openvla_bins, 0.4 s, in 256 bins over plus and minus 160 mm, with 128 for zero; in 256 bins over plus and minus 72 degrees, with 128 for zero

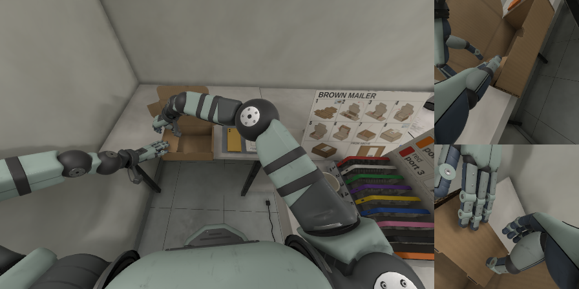R -227 -60 651, 2 36 93, -100 -4 3, 47, tips 13 10 104, 18 70 105, 4 71 105, -10 72 102. L -258 70 615, 5 49 87, -47 78 -42, 24, tips 47 -87 62, 22 -120 81, 4 -129 87, -15 -122 81. Base. Head -5 54. Camera 1338, 0 -58 -81

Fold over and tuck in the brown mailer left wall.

120 145 154 129 127 128 115 128 133 128 128 122 128 128 123 128 128 123 128 128 128 128 128 128 128 73 128 128 128 128 128 128 127 128 127 128 129 129 128 128 128 128 128
